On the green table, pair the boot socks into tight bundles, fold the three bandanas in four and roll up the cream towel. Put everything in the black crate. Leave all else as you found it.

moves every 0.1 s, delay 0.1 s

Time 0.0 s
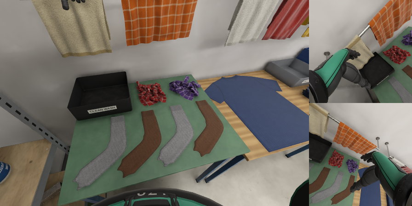C547 R521494352500600500495500600096t515488623i521606624m504606625r487607622l472604602e585486284 L439514371500600500505500400096t515512623i521394624m504394625r487393622l472396602e404518289 E497547

hold
E509499
R500500500 E532496
E566492
E601488
E628484
E643482
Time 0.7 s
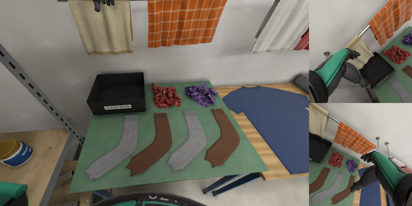C546 R546494345500600500515500599096t515488623i521606624m504606625r487607622l472604602e594486266 L468515380500600500484500401096t515512623i521394624m504394625r487393622l472396602e418518307 E509546

L500499499 E643482
E628485
E599488
E561493
hold
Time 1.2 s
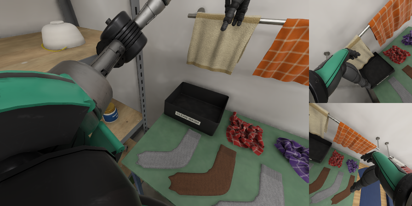C541 R608496289500600500574500567096t515488623i521606624m504606625r487607622l472604602e596488197 L570517365500600500426500433096t515512623i521394624m504394625r487393622l472396602e485520341 E548541

hold
hold
hold
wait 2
B500499500
B502491500
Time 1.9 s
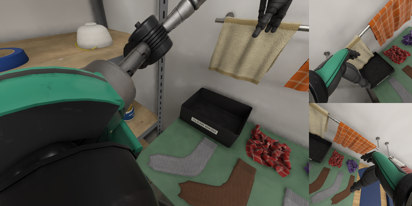C540 R614497277500600500581500559096t515488623i521606624m504606625r487607622l472604602e592488187 L584517357500600500419500441096t515512623i521394624m504394625r487393622l472396602e497520341 E554540

B505477500
B507464500
B508459500
B507464499
B504478499
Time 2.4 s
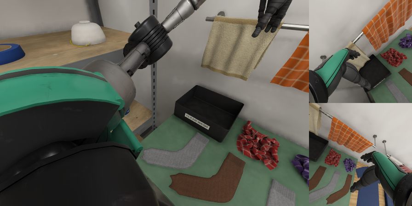C540 R614497277500600500581500559096t515488623i521606624m504606625r487607622l472604602e590488189 L584517357500600500419500441096t515512623i521394624m504394625r487393622l472396602e495520343 E554540

B501491504
B499496515
B498493530
B496488544
B496483556
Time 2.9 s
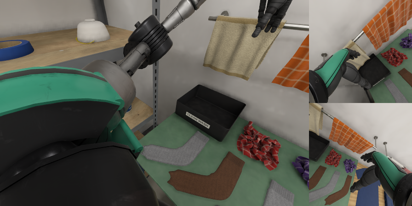C541 R614496278500600499581500559096t515488623i521606624m504606625r487607622l472604602e593488184 L584517357500600499419500441096t515512623i521394624m504394625r487393622l472396602e501520339 E554540

B495480566
B495478573
B495477578
B495478580
B495479578
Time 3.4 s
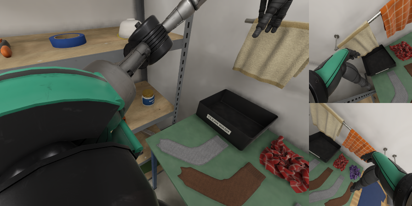C540 R614496277500600500581500559096t515488623i521606624m504606625r487607622l472604602e590488186 L584517357500600500419500442096t515512623i521394624m504394625r487393622l472396602e500520343 E554540

B495480571
B496482562
B496485551
B497489538
B498493523
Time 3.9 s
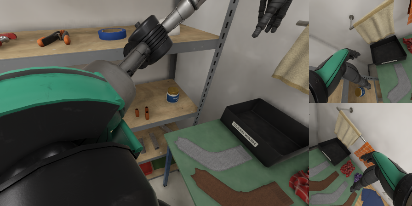C540 R614497277500600500581500559096t515488623i521606624m504606625r487607622l472604602e591488187 L584517357500600500419500442096t515512623i521394624m504394625r487393622l472396602e498520343 E554540

hold
hold
hold
hold
hold
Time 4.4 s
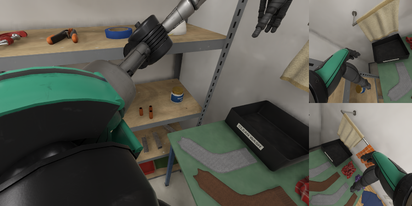C540 R614497277500600500581500559096t515488623i521606624m504606625r487607622l472604602e592488187 L584517357500600500419500441096t515512623i521394624m504394625r487393622l472396602e497520341 E554540

hold
hold
hold
hold
E488503
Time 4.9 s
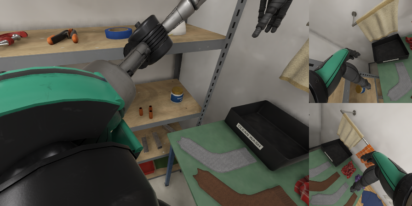C540 R614497277500600500581500559096t515488623i521606624m504606625r487607622l472604602e592488187 L584517357500600500419500441096t515512623i521394624m504394625r487393622l472396602e497520341 E554540

E463508
E429516
E395524
E368530
E352534
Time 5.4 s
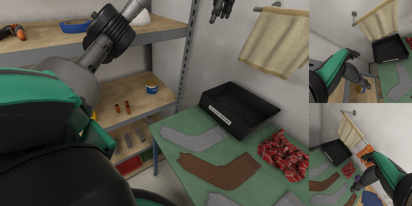C544 R596495308500600500561500579096t515488623i521606624m504606625r487607622l472604602e600487216 L545516376500600500439500421096t515512623i521394624m504394625r487393622l472396602e465519337 E538544

E350534
E361531
E386526
E421518
hold
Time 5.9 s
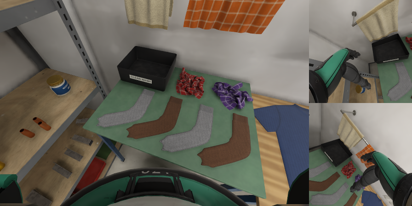C553 R521492354500600500495500600096t515488623i521606624m504606625r487607622l472604602e585484286 L439512372500600500505500400096t515512623i521394624m504394625r487393622l472396602e404516291 E497553

hold
hold
hold
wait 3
R500502500e499506503 L500502500e502506503
R500509500e498518509 L500509500e506520508
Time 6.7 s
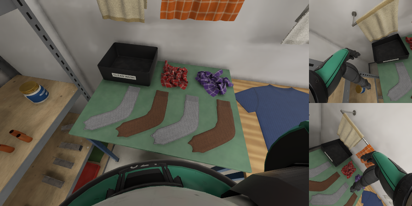C555 R508492356500600500484500599096t515488623i521606624m504606625r487607622l472604602e579483295 L424512365500600500515500401096t515512623i521394624m504394625r487393622l472396602e398515281 E491554

R500519501e498531512 L500519500e509534512
R500525501e497537513 L500525501e511541513
R500525501e497536511 L500526501e511541513
R500520500e496531509 L500521501e512535512
R500512499e496523507 L500512499e512525511
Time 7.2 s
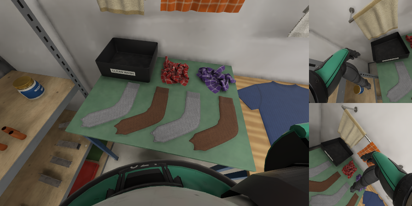C555 R508492355500600500484500599096t515488623i521606624m504606625r487607622l472604602e578489299 L424513365500600500515500401096t515512623i521394624m504394625r487393622l472396602e402523285 E491554

R500504498e496512505 Le510514508
Re499503502
hold
hold
L500501500
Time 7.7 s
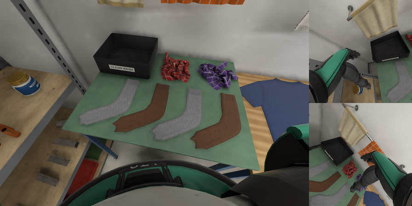C555 R509491354500600500484500599096t515488623i521606624m504606625r487607622l472604602e577490301 L424511364500600500515500401096t515512623i521394624m504394625r487393622l472396602e406525287 E491554

L500501500t500499500i500501500m500502500r500502500l500501501
R500500500 L501506497500502500500t500493501i500507501m500507500r500507500l500505503
L502513493500505500500t500489501i500512501m500512500r500512500l500508504
L503522488500508500500t500485501i500514501m500512500r500512500l500508504e481515487
L503529484500510500500t500487500i500512500m500512500r500512500l501508504e472515479
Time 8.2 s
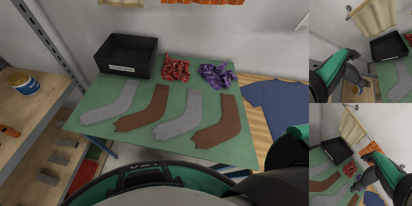C555 R509491354500600500484500599096t515488623i521606624m504606625r487607622l472604602e577490301 L425514363500600500512500401089t515505624i521402625m504401625r488400622l472400605e404528286 E491554

L503535481500512500500t500488500i500511500m500512500r500512500l501507503e472520476
L504539480499514500500t500496500i500501500m500502500r500507500l501508502
L504540480499515500500t501482499i500508500m500505500r500506500l500507501
L504541480499514500500t500497500i500503500l499502500
L502541480500514499500t500489499i500507499m500505499r500502500l499502500
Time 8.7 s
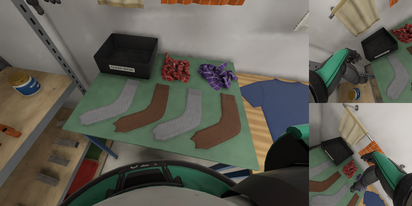C555 R509491354500600500484500599096t515488623i521606624m504606625r487607622l472604602e577490301 L427531354499600500491500400059t515488624i521415626m504413625r488416622l473414609e393539276 E491554

L501541480500514499500t499506500i500499500m500502500l500501500
L499541481499513500500
L498541482499513500500i500498500
L497541483499513500500
L496541483500513500500e491518468
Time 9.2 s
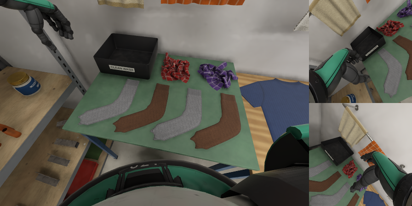C555 R509491354500600500484500599096t515488623i521606624m504606625r487607622l472604602e577490301 L427552344500600500468500405054t515487624i521418625m504418625r488418622l473415609e385551261 E491554

L495542483500512500500
L494542483499512500500
L494542484499512500500
L494542484500513500500
L494542484500512500500
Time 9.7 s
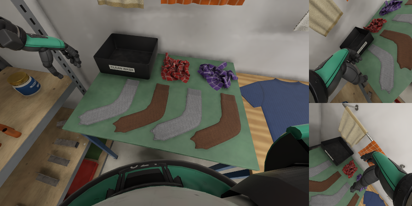C555 R509491354500600500484500599096t515488623i521606624m504606625r487607622l472604602e577491301 L425573335499600500448499415055t515488624i521418625m504418625r488418622l473415609e381558245 E491554

L494541484500512500500
L495538485499511500500
L495534487499510500500
L496526490500507500500
L497519493500505500500
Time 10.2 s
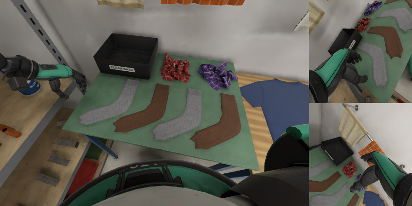C555 R509491354500600500484500599096t515488623i521606624m504606625r487607622l472604602e577491301 L422593328499600500432499427055t515488624i521418625m504418625r488418622l473415609e379559234 E491554

L498511496500503500500
hold
hold
hold
hold
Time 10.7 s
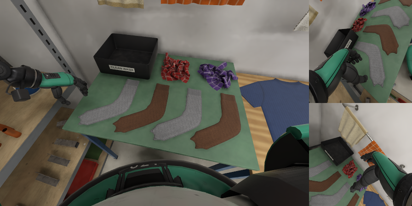C555 R509491354500600500484500599096t515488623i521606624m504606625r487607622l472604602e577491301 L421599326499600500428499430055t515488624i521418625m504418625r488418622l473415609e379560231 E491554

hold
R499501500
R495505501499500502500
R489511503497500506500
R482518505494500509500
R475526505491501513500e497512508
R469532505488502516500e497515509
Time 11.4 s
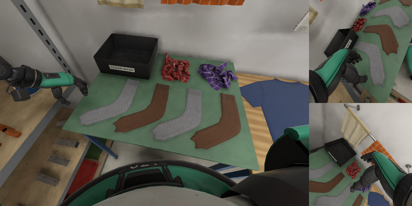C555 R504495355493600496484503599096t515488623i521606624m504606625r487607622l472604602e577493303 L421599326499600500428499430055t515488624i521418625m504418625r488418622l473415609e379560231 E491554

R463538504485503520500e499520510
R458541501482505523500e498525512
R454545498477507526500e498530513
R451546496472510529500e498534513
R450547494467514531500e499538512
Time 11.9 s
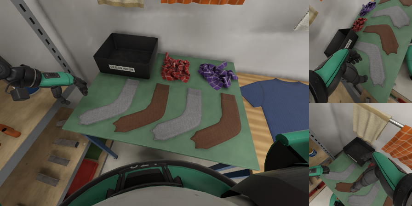C555 R484513355459586470486526595096t515488623i521606624m504606625r487607622l472604602e575503308 L421598326499600500428500430055t515488624i521418625m504418625r488418622l473415609e379559231 E491554

R451546492461517532500e498541511
R453545493454521532500e499544508
R457544496448525532500e500547505
R462545500442528530500e498551503
R467542504436531529500e498552499
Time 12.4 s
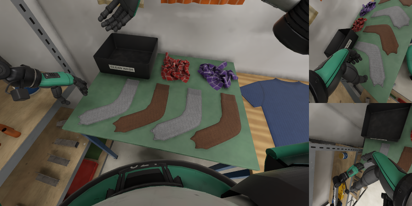C555 R458534351414519452484578561096t515488623i521606624m504606625r487607622l472604602e574524313 L421598326499600500428499430055t515488624i521418625m504418625r488418622l473415609e379559231 E491554

R472539507432532528500e497550496
R476532509431531526500
R480527509430529525500
R484525508429528525500
R489530506428526525500
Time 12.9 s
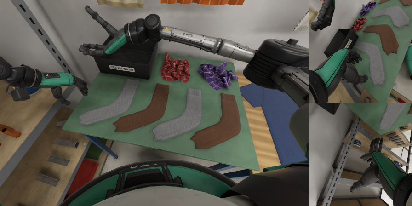C555 R443549357413456524451582472096t515488623i521606624m504606625r487607622l472604602e571547311 L421598326499600500428499430055t515488624i521418625m504418625r488418622l473415609e379560231 E491554

R493537503427525525500
R498543501427526526500e490535486
R501542500430528525500
R507535503438529525500e488527487
R513525509447531522500e487522489
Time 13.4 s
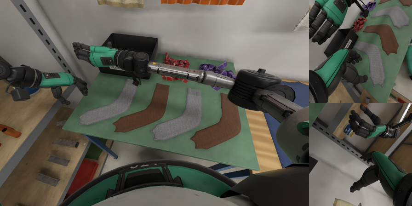C555 R442569362453507588412490454096t515488623i521606624m504606625r487607622l472604602e566563306 L421598326499600500428499430055t515488624i521418625m504418625r488418622l473415609e379560231 E491554

R519515514456533520500e487516492
R525509517461533517500e488510495
R528509514465533516500e488509495
R529511509467532515500e489508496
R528512503469531513500e489507496
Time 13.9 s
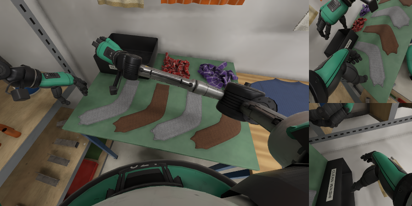C555 R453581368488566575418451530096t515488623i521606624m504606625r487607622l472604602e560571302 L421598326499600500428499430055t515488624i521418625m504418625r488418622l473415609e379560231 E491554

R527513498470529511500e490506496
R526513493472527510500e491505496
R525513491475526508500e492505496
R525512491478525507500e493504497
R524511492480523505500e494502498
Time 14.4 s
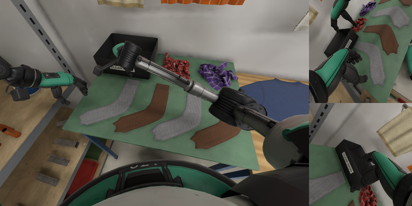C555 R467589365500594535456468584096t515488623i521606624m504606625r487607622l472604602e556574300 L421598326499600500428499430055t515488624i521418625m504418625r488418622l473415609e379559231 E491554

R523510492483522504500e496501499
R520509493486520503500e496500500
R518507494488517502500e497501500
R514505496491513501500e497500500
R510503497493509500500e498500500
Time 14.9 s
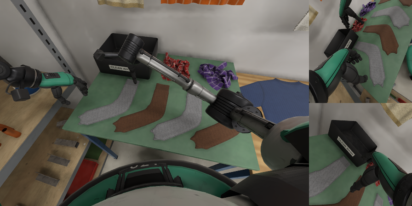C555 R478595360500600507492493599096t515488623i521606624m504606625r487607622l472604602e554575299 L421599326499600500428499430055t515488624i521418625m504418625r488418622l473415609e379560231 E491554

R506502498496506500500e499499501
R504501499498503500500
hold
hold
R499500500m500499500
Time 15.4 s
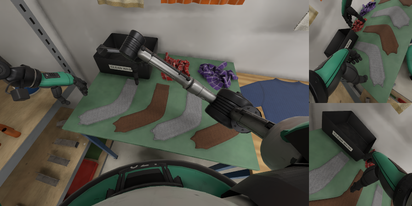C555 R481596359500600500501500600096t515488623i521606624m504606625r487607622l472604602e554575299 L421598326499600500428499430055t515488624i521418625m504418625r488418622l473415609e379559231 E491554

R496501503t500506501i500494501m500494500r500494500l500496502 L500501499500501500500
R493503507500501500500t500511501i500489501m500488500r500488500l500491504 L499504499
R489505511t500512501i500488501m500488500r500488500l500492504 L498507498500502499500
R487508514t500513500i500488500m500488500r500488500 L497509498500503499500
R484510516500501500500t500512500i500489500m500488500r500488500l501494503 L497511497500504500500
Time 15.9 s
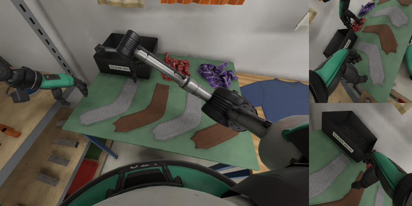C555 R477597362500600500502500600079t515500624i521593626m504594625r488595622l472596606e551574299 L420600325500600500427500432055t515488624i521418625m504418625r488418622l473415609e379560231 E491554

R484512517t500504500i500501500m500497500r500494500l501493503 L497513497500504500500
R484513517501502500500t500512500i500495500m500496500r500494500l500490502 L497515497500504500500
R485516517t500502500i500498500m500498500r500498500l500498501 L497516497500504500500
R485517516501501500500t500503500i500497500m500495500r500497500l500498500 L498517497500504500500
R487519515501501500500t500501500i500499500m500499500l500498500e484489503 L498518498500504500500
